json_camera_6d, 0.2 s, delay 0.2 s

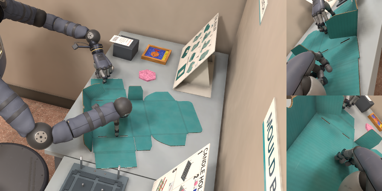R -112 123 1544, -8 76 64, -3 -65 76, 96, tips 16 -12 122, 21 105 124, 4 106 125, -13 107 122, -28 104 102. L -209 -71 1775, 1 89 46, -48 -40 78, 37, tips 13 -10 112, 15 -81 112, 6 -44 74, -10 -41 66, -21 -39 59. Base. Camera 1838, 11 -78 -62
{"right": {"position": [-0.112, 0.123, 1.544], "rotation": [-0.996, -0.041, -0.080, -0.034, -0.646, 0.762], "gripper": 0.096, "thumb": [0.016, -0.012, 0.122], "index": [0.021, 0.105, 0.124], "middle": [0.004, 0.106, 0.125], "ring": [-0.013, 0.107, 0.122], "little": [-0.028, 0.104, 0.102]}, "left": {"position": [-0.209, -0.071, 1.775], "rotation": [-0.875, 0.229, -0.427, -0.484, -0.403, 0.776], "gripper": 0.037, "thumb": [0.013, -0.010, 0.112], "index": [0.015, -0.081, 0.112], "middle": [0.006, -0.044, 0.074], "ring": [-0.010, -0.041, 0.066], "little": [-0.021, -0.039, 0.059]}, "base": [0.000, 0.000, 0.000]}

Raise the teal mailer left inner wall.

{"right": {"position": [-0.118, 0.144, 1.559], "rotation": [-0.993, -0.060, -0.100, -0.041, -0.625, 0.779], "gripper": 0.096, "thumb": [0.016, -0.007, 0.123], "index": [0.021, 0.106, 0.124], "middle": [0.004, 0.110, 0.127], "ring": [-0.013, 0.107, 0.122], "little": [-0.028, 0.104, 0.102]}, "left": {"position": [-0.199, -0.089, 1.739], "rotation": [-0.873, 0.223, -0.433, -0.487, -0.399, 0.777], "gripper": 0.034, "thumb": [0.018, -0.014, 0.111], "index": [0.015, -0.081, 0.112], "middle": [0.006, -0.044, 0.074], "ring": [-0.010, -0.041, 0.066], "little": [-0.021, -0.040, 0.059]}, "base": [0.000, 0.000, 0.000]}
